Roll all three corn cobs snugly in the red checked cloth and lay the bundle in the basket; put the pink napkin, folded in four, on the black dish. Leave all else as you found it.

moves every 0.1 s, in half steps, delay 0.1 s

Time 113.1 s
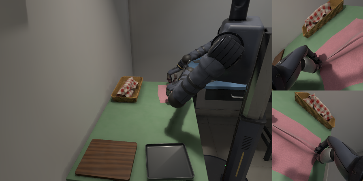C529 R561670589499600500401499515000t514537625i521550625m504552626r487547622l472549609e658590599 L551670532498600500599502485000t516465625i522451625m504451626r487453622l472451609e543628455

R500476500 L500478500
L500492500
hold
hold
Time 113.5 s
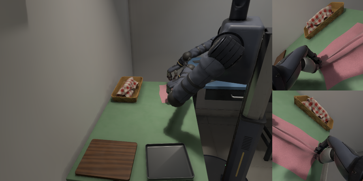C529 R561666589499600500401499515000t514537625i521550625m504552626r487547622l472549609e659586600 L551666532498600500599502485000t516465625i522451625m504451626r487453622l472451609e542627456

R500496500 L500496500
R502472502500502500500 L498472502500502500500
R504448504502506500500 L494446505500506500500e473476515
R506444501500506500500 L497442506502506500500e451454527
R506450499500504500500 L496450504500506500500e424420542
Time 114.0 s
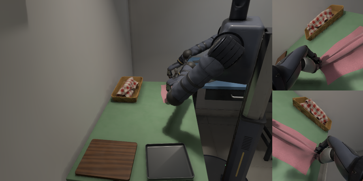C529 R562658590499600500402499518000t514537625i521550625m504552626r487547622l472549609e660580601 L550658533498600500598502483000t516465625i522451625m504451626r487453622l472451609e536622459

R504452502500504500500 L494454503e426412544
R505448506500506500500 L492446505500504500500e444416538
R509434505500508500500 L493432511500508500500e453416535
R515428505500510500500 L490428517500512500500e461420528
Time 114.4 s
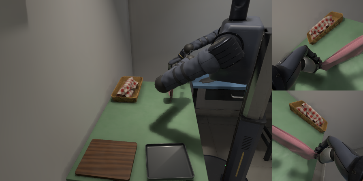C529 R563649590499600500402499521000t514537625i521550625m504552626r487547622l472549609e662574602 L549649533498600501598502480000t516465625i522451625m504451626r487453622l472451609e525608465

R521444506500518500500 L484444524500520500500e469440513
R523466510500528500500 L477464531500528500500e476458500
R527484511500534500500 L474480537500532500500e477466492
R529494511500534500500 L472492541500534500500
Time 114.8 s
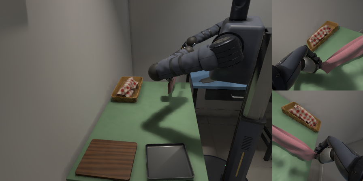C529 R567636592498600501406498535000t514537625i521550625m504552626r487547622l472549609e665562602 L546636538497600501594503466000t516465625i522451625m504451626r487453622l472451609e518594469

R531498511500534500500 L471498545500536500500
R531500511502536500500 L471500547502536500500t500486496
R529500509502536502500 L473500549502536500500
R527500505500536502500 L473500551502536500500
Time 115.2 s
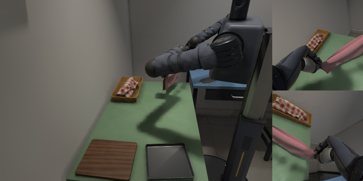C529 R574636595498600502419498558000t514537625i521550625m504552626r487547622l472549609e666556601 L540635548498600501581503442000t516465625i522451625m504451626r487453622l472451609e514588467

R526500503500536500500 L473500553502536502500
R524500502500536500500 L477500555502536502500e497480508
R522500502502536500500 L480500556502538500500
R520500500502534500500 L482500556502536500500
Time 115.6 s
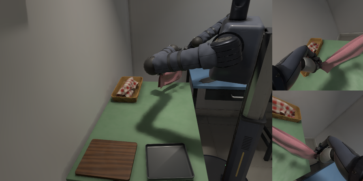C529 R579635596497600502438496578000t514537625i521550625m504552626r487547622l472549609e666556601 L534635560497600502563503422000t516464625i522451625m504451626r487453622l472451609e513584468

R516500498500532500500 L485500552502530500500
R512500499500524498500 L490500539502524500500
L494500519
R502500500500502500500
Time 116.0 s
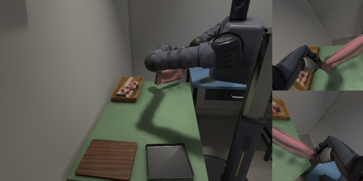C529 R583635596498600503458496591000t514537625i521550625m504552626r487547622l472549609e665562602 L530635571498600503542503409000t516464625i522451625m504451626r487453622l472451609e514582471

R500500498
hold
hold
hold
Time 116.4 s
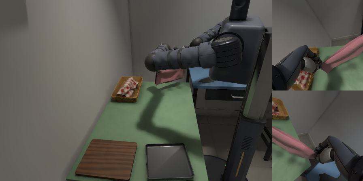C529 R583635596498600503458496591000t514537625i521550625m504552626r487547622l472549609e665562602 L530635571498600504542504409000t516464625i522451625m504451626r487453622l472451609e514582471

L500502500
hold
hold
hold
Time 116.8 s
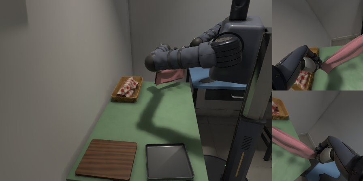C529 R583636596498600503458496591000t514537625i521550625m504552626r487547622l472549609e665562602 L530635572499600504542504409000t516464625i522451625m504451626r487453622l472451609e514582471

hold
hold
hold
B500500505
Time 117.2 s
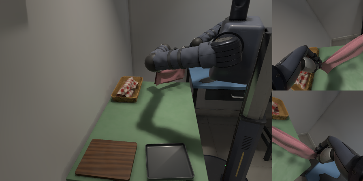C529 R583636596498600503458496591000t514537625i521550625m504552626r487547622l472549609e665562602 L530635572498600504542504409000t516464625i522451625m504451626r487453622l472451609e514582471

B500500513
B500500524
B500500534
L498500496 B500500544
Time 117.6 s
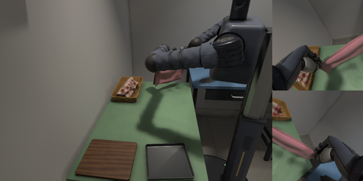C529 R579636594498600503455496589000t514537625i521550625m504552626r487547622l472549609e660562603 L527635568498600503545504411000t516464625i522451625m504451626r487453622l472451609e514582467

R498498498 L498500496 B500500551
R498498498 B500500558
R498500498 B500500565
L500500498 B500500571
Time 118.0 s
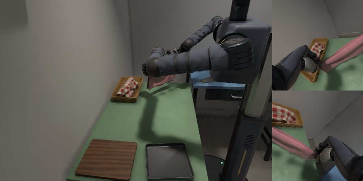C529 R560635586498600503442496581000t514537625i521550625m504552626r487547622l472549609e639562607 L513635552498600503558504419000t516464625i522451625m504451626r487453622l472451609e515582451

B500500574
B500500577
B500500579
B500500580
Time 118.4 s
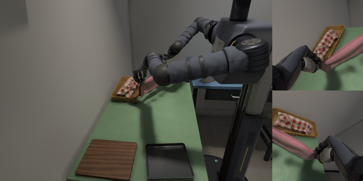C529 R535636569497600502425496566000t514537625i521550625m504552626r487547622l472549609e608562608 L496635526497600503575504434000t516465625i522451625m504451626r487453622l472451609e522582427

R500498498 B500500579
B500500577
B500500574
R502500500 B500500570
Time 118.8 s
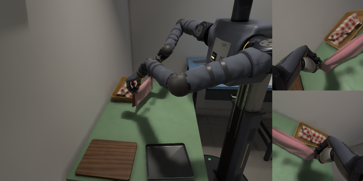C529 R513635546497600502411496546000t514537625i521550625m504552626r487547622l472549609e574563601 L486635494497600502589504454000t515465625i522451625m504451626r487453622l472451609e535582405

B500500564
R502500502 B500500557
B500500550
B500500542
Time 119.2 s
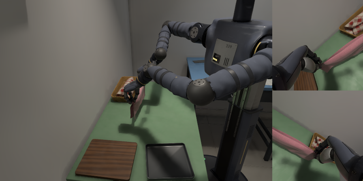C529 R499635520496600501404496526000t514537625i521550625m504552626r487547622l472549609e545562586 L484635464496600501597504474000t515465625i522451625m504451626r487453622l472451609e552582386

B500500532
R502500502 L500500502 B500500522
B500500513
R500500504 L500500504
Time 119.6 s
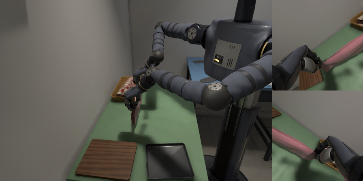C529 R495636510496600501402496518000t514537625i521550625m504552626r487547622l472549609e537562581 L485635453496600501598504482000t515464625i522451625m504451626r487453622l472451609e558582382

hold
hold
hold
hold
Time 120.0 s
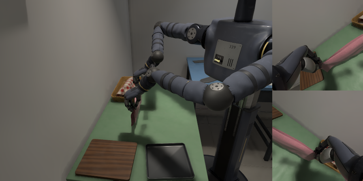C529 R494636509496600500402496517000t514537625i521550625m504552626r487547622l472549609e536562580 L485636452496600501599504483000t515464625i522451625m504451626r487453622l472451609e558583382

hold
hold
R516524496500504504500 L510524497500504504500
R531546491503506508500 L521548492501506508500
R543556488503504510500 L535556488503504510500
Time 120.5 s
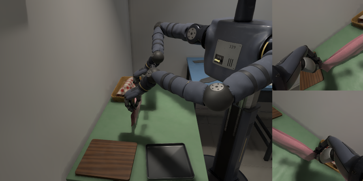C529 R496638509495600501402495518000t514537625i521550625m504552626r487547622l472549609e536564580 L485637452495600501598505482000t515464625i522451625m504451626r487453622l472451609e559584381

R551554487503502514500 L547554487503502514500
R557552486504500518500 L555554486504500518500
R559550486504500520500 L559550488504500520500e547552465
R559550488504500520500 L559550488504500520500e551552469
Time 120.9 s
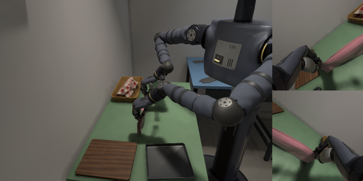C529 R506649506485599503403485520000t514537625i521550625m504552626r487547622l472549609e537581577 L494650449485599503597516480000t515464625i522451625m504451626r487453622l472451609e567595374

R559550488504500520500 L557550488504500520500e557556472
R559550488504500520500 L557552486504500518500e562558478
R557550486504500520500 L559552486504500518500e566556481
R557550486504500520500 L557550488504500520500e569554485
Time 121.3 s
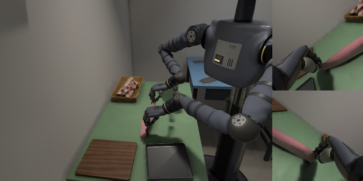C529 R518660504471595506407470519000t514537624i521550625m504552626r487547622l472549609e544599573 L507660447471595506593530481000t515464625i522451625m504451626r487453622l472451609e579607368

R555548488504500518500 L555546488504500520500e567548487
R547538489503500514500e546550479 L547540489503500514500
R539530490503500510500e551538487 L539532492503500510500
R533526493503500508500e551528491 L534526495501500508500
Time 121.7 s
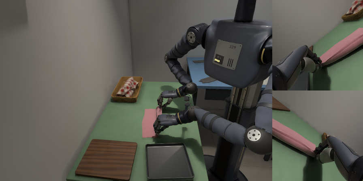C529 R530670502458590508411457518000t514537624i521550625m504552626r487547622l472549609e555613568 L518670445458591509589542482000t515464625i522451625m504451626r487453622l472451609e593617365

R530522495501500506500e548522493 L529522493501500506500
R518512498e530512497 L518514496500500504500
R506504499
hold
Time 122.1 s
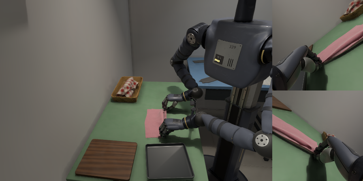C529 R536675501454588509413453518000t514537624i521550625m504551626r487547622l472549609e564618566 L524675444454588509587547482000t515464625i522451625m504451626r487453622l472451609e600620364

R498502500500500500500
R500500500
hold
Rt502511497i499494498l500501501 Li498507497l500499500
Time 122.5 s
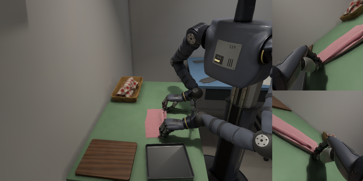C529 R536675501454588509413453518000t514537624i521550625m504552626r487547622l472549609e564618566 L524675444454588509587547482000t515464625i522451625m504451626r487453622l472451609e600620364

Rt502503498i500502500m499504500r499508501l497507502 Lt500494498i499499500m499496500r499492501l498493501
Rt501488500i500517502m499518501r498524503l497518502 Lt500510500i500482502m499481501r499481501l497482502
Rt501478500i500525500m500521500r500529500l500529500 Lt500519499i500473501m500469501r499475500l500470500
Rt500477501m500522500r501525499l502524499 Lt500522500i500475500m500477500r500477499
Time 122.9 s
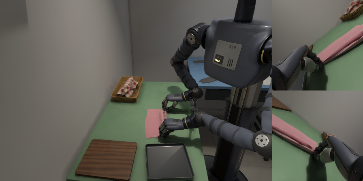C529 R536675501454588509413453518004t515537624i521555626m504557626r486556623l470556611e564618566 L524675444454588509587547482003t515465625i521448626m504446626r486445623l470444610e600620364

Rt500481500i500514498r502512498 Lt500522500i499486499m501489499r502486499
Rt500482500i500507499r501505499l502506499 Lt500520500i500493499m500496499r501492499l502494499
Rt500481501 Lt500520500
Rt500480501 Lt500521500m500498499r500498500
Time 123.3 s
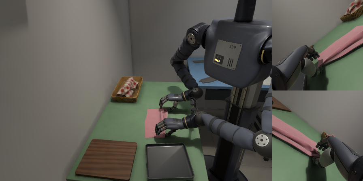C529 R535674500454588509414453518039t515524623i521578625m504578626r487580622l472580610e564618566 L524674444454588509586547482039t515477623i521423626m504423626r487422622l472419609e600620364

Rt500480501 Lt500521500
Rt500479501 Lt500520501
R502508500t500479501 Lt500519500
Rt500478501
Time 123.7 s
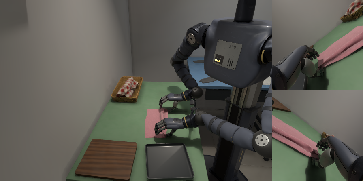C529 R535674500454588509414453518044t515520623i521579625m504579626r487580622l473582610e564618566 L523673444454588509586547482047t515483623i521421626m504421625r487420622l473418609e600620364

Rt500477501 Lt500518500
Rt500476500
Rt500475500
Rt500475500 Lt499517501
Rt500475500
Rt500474499 Lt500516501
